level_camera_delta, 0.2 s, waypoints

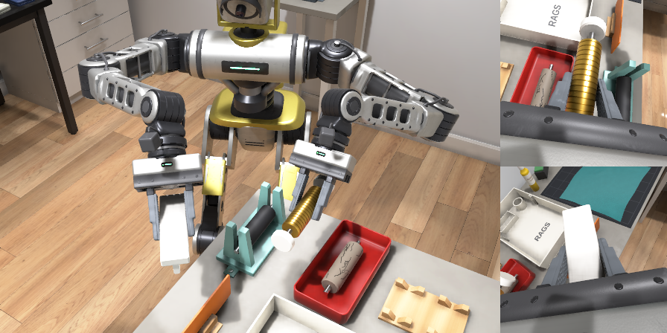R -133 598 570, 11 64 -76, -99 0 -14, 43. L 94 658 677, -34 71 -62, -86 4 51, 35. Base. Camera 1599, -1 63 78, 100 2 0

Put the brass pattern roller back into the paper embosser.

R500499500500500500489 L453499528501500502489 B500500500
